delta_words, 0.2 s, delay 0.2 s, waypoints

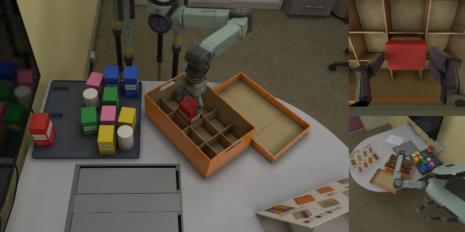R 125 965 820, 0 100 0, -63 0 77, 90. Base. Camera 1098, 5 79 62, 100 -6 0

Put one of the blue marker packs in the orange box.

R left 44 up 48 away 29 cw 6 B500500500
